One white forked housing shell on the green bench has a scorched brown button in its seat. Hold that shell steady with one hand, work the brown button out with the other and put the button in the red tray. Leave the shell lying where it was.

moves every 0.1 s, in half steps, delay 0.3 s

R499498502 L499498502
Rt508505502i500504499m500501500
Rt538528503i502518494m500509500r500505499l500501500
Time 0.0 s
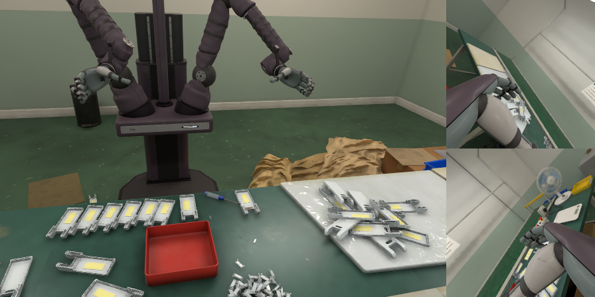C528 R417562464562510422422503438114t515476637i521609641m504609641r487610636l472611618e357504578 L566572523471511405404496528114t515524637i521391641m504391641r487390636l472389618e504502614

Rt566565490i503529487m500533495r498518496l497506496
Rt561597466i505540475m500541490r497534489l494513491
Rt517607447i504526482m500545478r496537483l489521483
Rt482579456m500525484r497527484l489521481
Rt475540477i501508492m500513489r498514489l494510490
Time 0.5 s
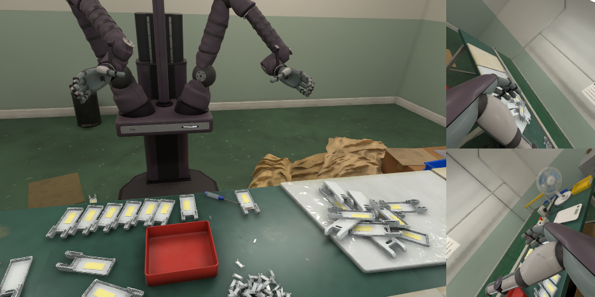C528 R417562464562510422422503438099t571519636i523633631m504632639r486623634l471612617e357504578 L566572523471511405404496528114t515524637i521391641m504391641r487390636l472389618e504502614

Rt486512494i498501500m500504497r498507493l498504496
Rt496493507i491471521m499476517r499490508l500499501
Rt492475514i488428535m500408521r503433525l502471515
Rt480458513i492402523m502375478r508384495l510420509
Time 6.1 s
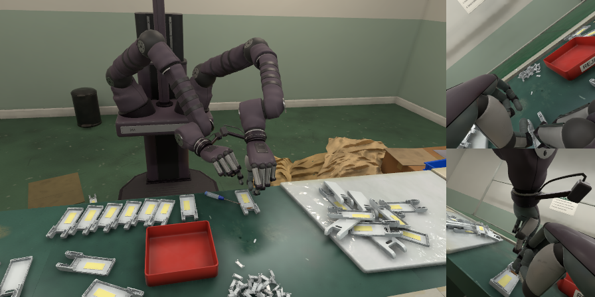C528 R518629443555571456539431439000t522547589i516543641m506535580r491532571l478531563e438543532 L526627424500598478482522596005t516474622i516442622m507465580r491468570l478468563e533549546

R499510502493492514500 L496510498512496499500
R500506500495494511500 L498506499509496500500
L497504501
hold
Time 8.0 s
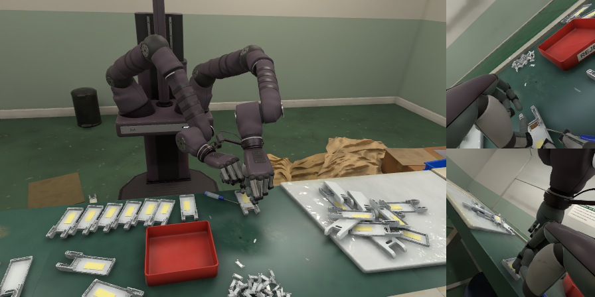C528 R520637444547577457556436448000t522547589i516543641m506535580r491532571l478531563e441546532 L525632424502600491479509597005t516474622i516442622m507465580r491468570l478468563e530553542

R497506501
R497510501
R497498501
Ri499499499
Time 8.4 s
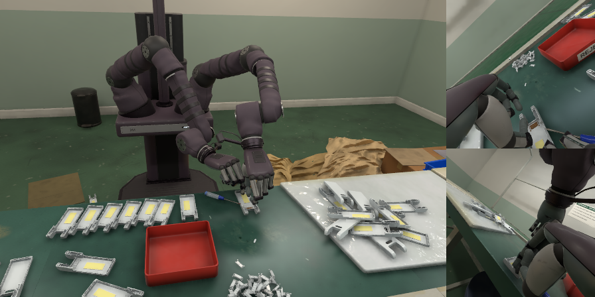C528 R520638444548576456556436448000t522547589i516543641m506535580r491532571l478531563e441547532 L525632424502600491479509597005t516474622i516442622m507465580r491468570l478468563e530553542

hold
hold
hold
hold
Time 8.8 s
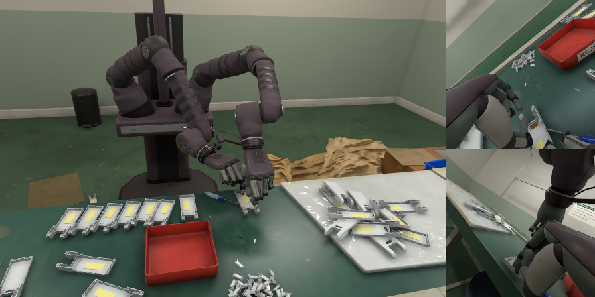C528 R520638444547577457556436448000t522547589i515543640m506535580r491532571l478531563e441547532 L525632424502600491479509597005t516474622i516442622m507465580r491468570l478468563e530553542

R499500502
R499506502
R499510502i500499500
R497516501
R497520501
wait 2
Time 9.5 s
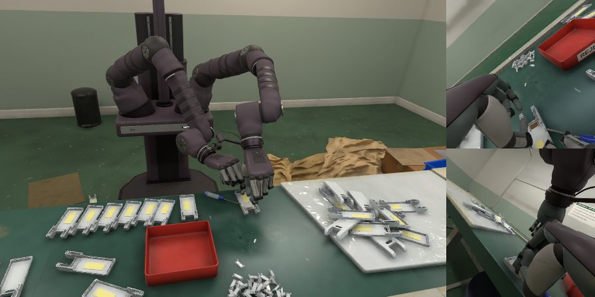C528 R520638444548576456556435448000t522547589i516543640m506535580r491532571l478531563e441547531 L525632424502600491479509597005t516474622i516442622m507465580r491468570l478468563e530553542

R499520502 L498510504498500499500
R499524502 L497520505
R499526502 L497526505496500498500
R497528501 L497528505
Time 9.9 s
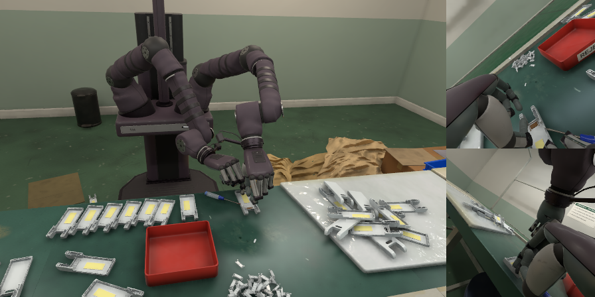C528 R520638444548576456556435449000t522547589i516543640m506535580r491532571l478531563e441548531 L525632424502600491479509597005t516474622i516442622m507465580r491468570l478468563e530553542

R497530501i500498500 L497528505496500500500
R497530501i500497500 L497528505
L498524504
R497532501i500495499 L496518503
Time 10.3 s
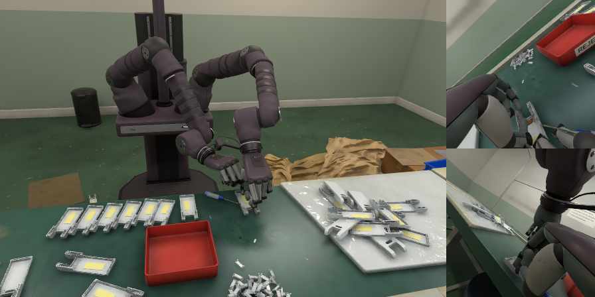C528 R520638444549575456555434449000t522547589i515544641m506535580r491532571l478531563e441548531 L525637425502599489479511597005t516474622i516442622m507465580r491468570l478468563e530554541

Ri501494498 L497512501
L499508502
Ri501492497 L500504500498500499500
R497532501i501491497 L500502500
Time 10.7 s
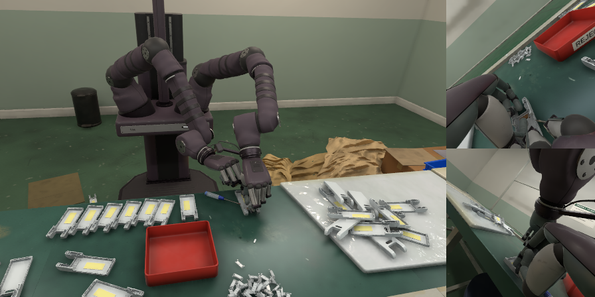C528 R520639444549575455555434449000t522547589i515546643m506535580r491532571l478531563e441548531 L525641425502599488479512597005t516474622i516442622m507465580r491468570l478468563e531555541

Ri501491497
Ri502490496
hold
Ri502489496
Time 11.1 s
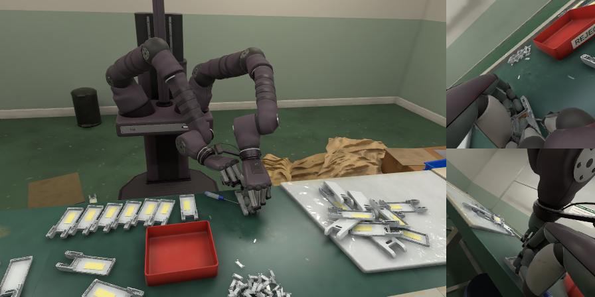C528 R520639444549575455555433449000t522547589i515546642m506535580r491532571l478531563e441549531 L525642425502599488479512597005t516474622i516442622m507465580r491468570l478468563e531555541

Ri502488495
hold
Ri502487494
hold
Ri502486494 L496498503
hold
Ri503485494
Ri503485493
Ri503484493
R496534503
Ri503483492
L497500501
hold
R497534505i502482491
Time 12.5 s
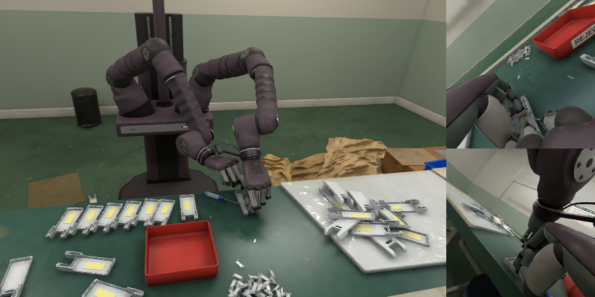C528 R520638443549574455554433450000t522547589i515545642m506535580r491532571l478531563e441549531 L525642426502599488479512597004t516473621i516442622m507465580r491468570l478468563e531555541

Rm500501501
Ri502481490 Lt501502500
R500536509
Ri502480490 L497500501
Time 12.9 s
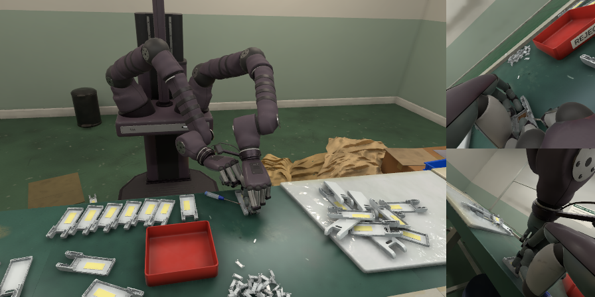C528 R519638443549574454554433449000t522547589i519545642m506535579r491532571l478531563e441549531 L525642425502599488479512597004t516473621i516442622m507465580r491468570l478468563e531555541

Lt500501501
Rm500501502 L496502500
L497504501
Ri505480490
L497504501
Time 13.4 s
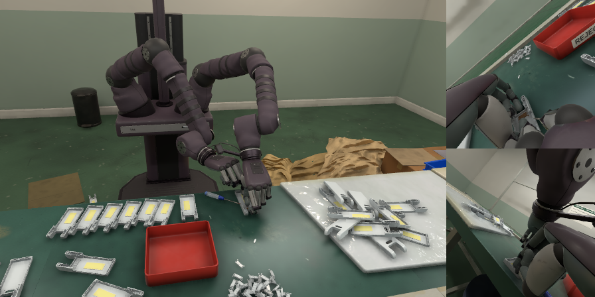C528 R520638443550574455554433450000t522547589i515545641m507535580r491532571l478531563e442549531 L525642426502599488479512597005t516473621i516442622m507465580r491468570l478468563e531556541

Ri505479489m500501501
R494536504
Ri505478489
L498502499t501500500i500501500m500500499
Ri505478488 L497500496t501496499i501504498m500500497r500500498l500500498
Ri505477488 L498500495t501492498i501508497m500500496r500500496l500500497
Lt501490497i501509496m500500496l500500497
L500498496t501493498m500500496r500499496l500500497
Ri505478488m500500499 L500498496t501495498i501504498m500500496r500499496l500499497
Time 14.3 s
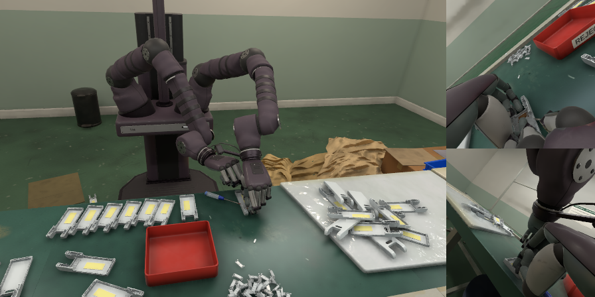C528 R520638443550574455554433450000t522547589i515544641m507535581r491532571l478531563e441549531 L525642425502599488479512597000t516470620i517446621m507465577r491468568l478468561e531556541

L500498496t500503501i499497502m500501504r500500504l500500503
L500498496i499496503m499500506
Ri506477488 Lt500503502
hold
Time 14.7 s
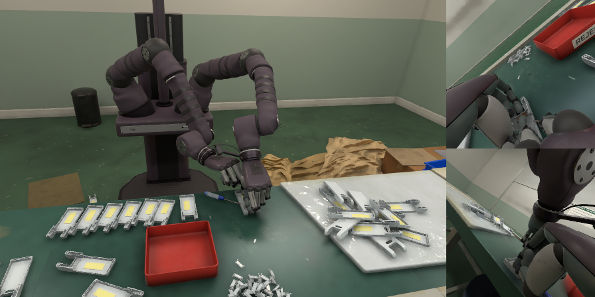C528 R520638443550574455555433450000t522547589i515543641m507535580r491532571l478531563e441549531 L525642425502599488479512597000t517469620i517448621m507465574r491467565l478468559e530556540

Lt500501501i500501499m500500501
Li500501499
hold
L499500497
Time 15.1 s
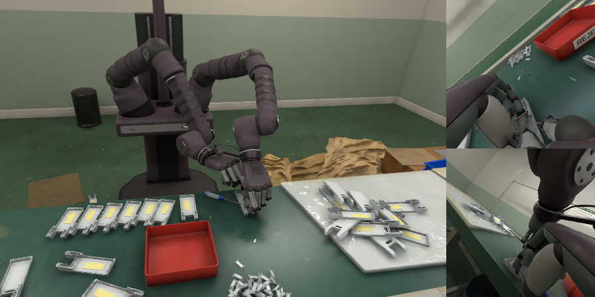C528 R520638443550574455555433450000t522547589i515543641m507535580r491532571l478531563e441549531 L525642424502599488479513597002t517472622i516444623m507465579r491467570l478468562e530557540

Ri506477487 Lt499500501
hold
Lt499498500
L500502500t500498500
hold
Lt500497500
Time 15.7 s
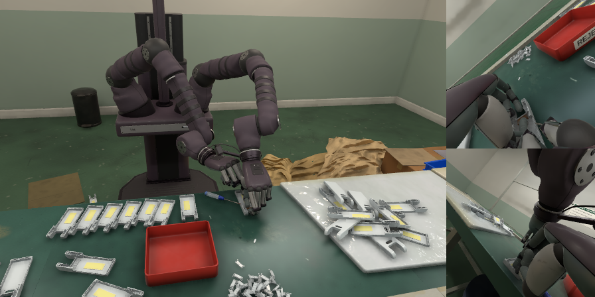C528 R520638443550574455555433450000t522547589i515543641m507535580r491532571l478531563e441549531 L525642424502599488479512597003t516473622i516444623m507465579r491467570l478468562e530557540

L501502498
L500502496t500497499
hold
Lt500496499
hold
Lt500495499
Lt500494499
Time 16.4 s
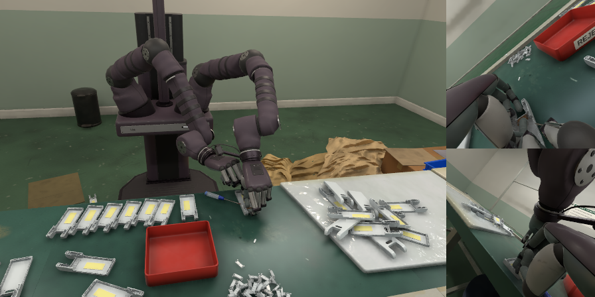C528 R521638443550574455555433450000t522547589i515543640m507535580r491532571l478531563e441549531 L525642424502599488479512597003t516473622i516444623m507465579r491467570l478468562e530557540

Ri506477486 Lt501494499
L502498496
L502496496t501493499
Ri506477487 L500494496
hold
L500494496
Ri506477487 L500494496
L500494496
L500494496
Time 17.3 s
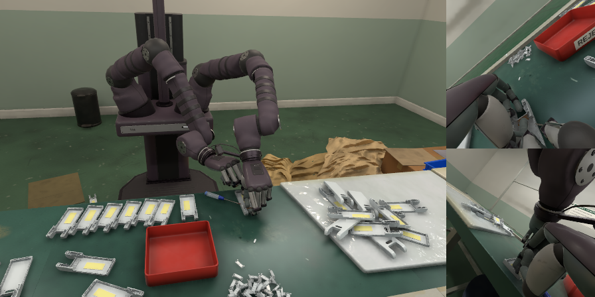C528 R521638443550574455555433450000t522547589i516543640m507535580r491532571l478531563e441549531 L525642423502599488479512597004t517474623i516444623m507465579r491467570l478468562e530557540

L500492496
hold
hold
hold
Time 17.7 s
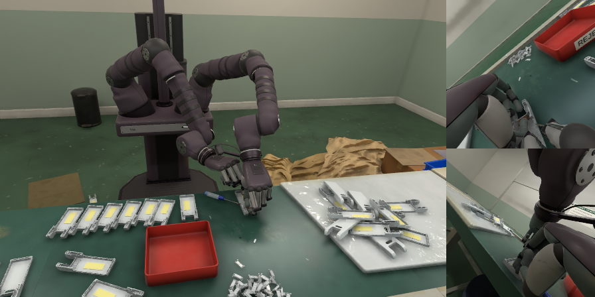C528 R521638443550574455555433450000t522547589i516543640m507535580r491532571l478531563e441549531 L525641423502599488479512597004t517474623i516444623m507465579r491467570l478468562e530557540

Lt500492497
Ri506476487 L500498496
hold
L500500496
Ri506476487 L501500498500500500500
L501500498
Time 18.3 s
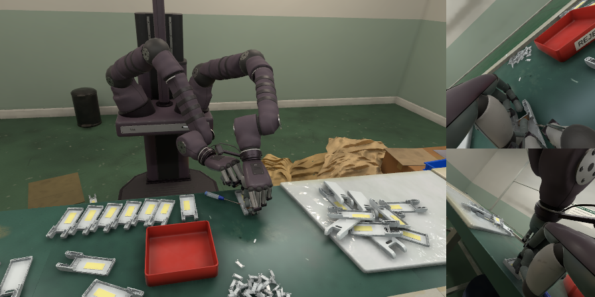C528 R520638443550574455555433450000t522547589i515543641m507535580r491532571l478531563e441549531 L525642423502599488479512597004t516474623i516444623m507465579r491467570l478468562e530557540

L500502500502500501500
hold
L500502500503500499500t500494499
hold
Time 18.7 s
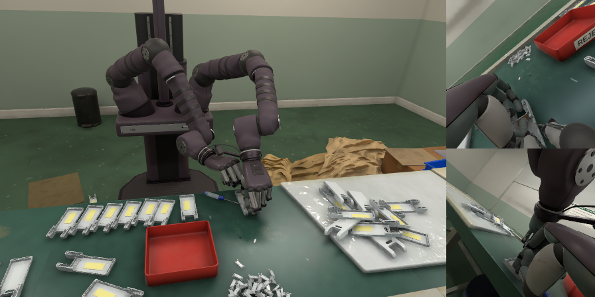C528 R520638443550574455555433450000t522547589i515543641m507535580r491532571l478531563e441549531 L525642424502599488479512597003t516473622i516444623m507465579r491467570l478468562e530558540

hold
hold
L500496496498500499500
L501494494496500500500t500496499
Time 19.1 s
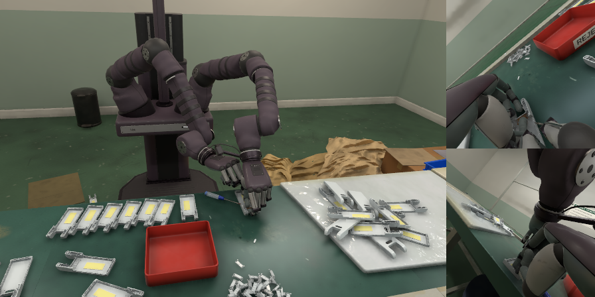C528 R520638443550574455555433450000t522547589i515543641m507535580r491532571l478531563e441549531 L525642424502599490479510597002t516472622i516444623m507465579r491467570l478468562e530558539

Ri506476486
L503494495
L502494496
R492538507 L502492496
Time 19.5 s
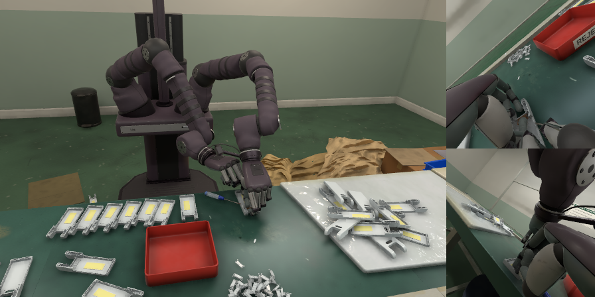C528 R520638443550574455555433450000t522547589i515543641m507535580r491532571l478531563e441549531 L525642424502599489479511597003t516473622i516444623m507465579r491467570l478468562e530558539

Lt501494498
L502492496
L500492496
Ri506477486 L500492496
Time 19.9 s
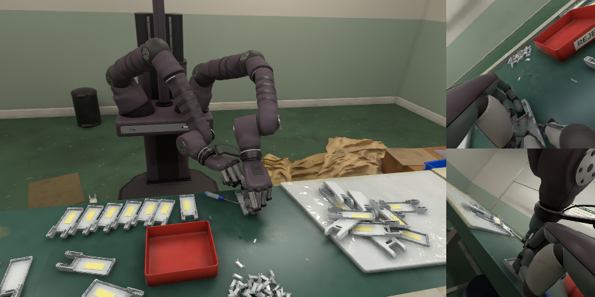C528 R520638443550574455555433450000t522547589i515542641m507535580r491532571l478531563e441549531 L525642423502599488479512597004t516473623i516444623m507465579r491467570l478468562e530558540

hold
hold
L500494496
L500496496t500493498
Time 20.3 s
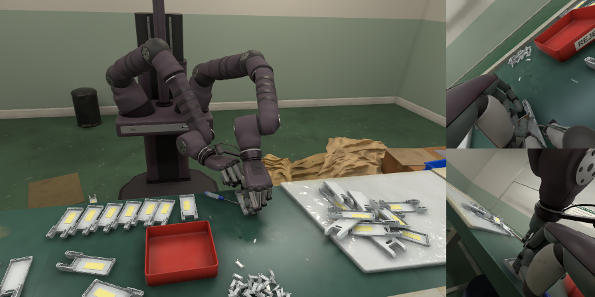C528 R521638443550574455555433450000t522547589i516542641m507535580r491532571l478531563e441549531 L525641423502599489479512597004t517474623i516444623m507465579r491467570l478468562e530558540

L499498497
L499500497
L501502498
L500502500501500498500
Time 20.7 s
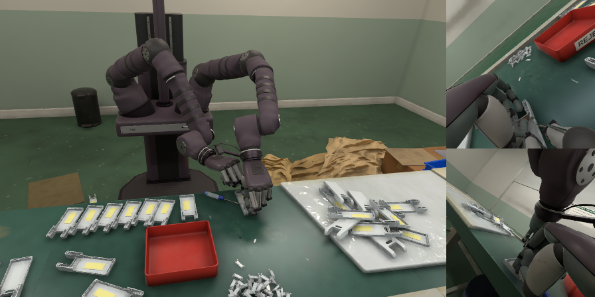C528 R521638443549574455555433450000t522547589i516542640m507535580r491532571l478531563e442549531 L525641423502599488479512597005t516474623i516444623m507465579r491467570l478468562e530558540

L500502500503500499500
L500502500
L500502500
Lt500495499
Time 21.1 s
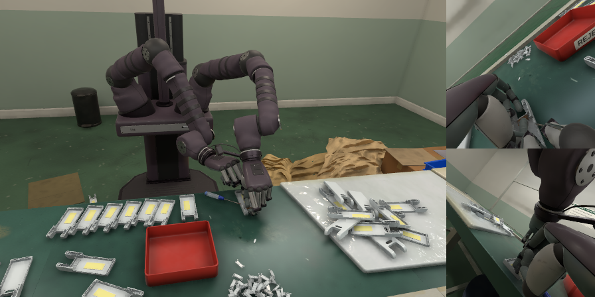C528 R521638443549574455555433450000t522547589i516542640m507535580r491532571l478531563e442549531 L525642424502599489479511597003t516473622i516444623m507465579r491467570l478468562e530558540

hold
Lt500496499
hold
Ri505477487 Lt500497499
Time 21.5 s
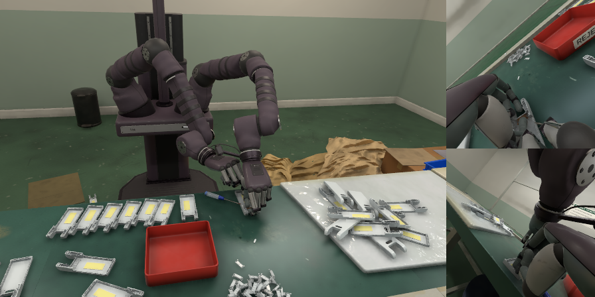C528 R521638443550574455555433450000t522547589i516542640m507535580r491532571l478531563e442549531 L525642424502599490479511597002t516472622i516444623m507465579r491467570l478468562e530558540

L500496496498500499500
L501494494496500498500
hold
L502492496t501496499
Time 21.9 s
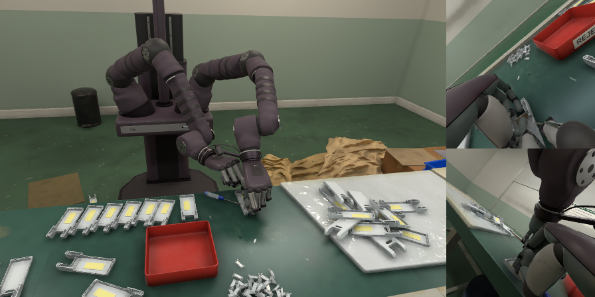C528 R521638443550574455555433450000t522547589i516542641m507535580r491532571l478531563e442549531 L525642424502599490479511597002t516472621i516444623m507465579r491467570l478468562e530558539

hold
L500492496
hold
L500492496
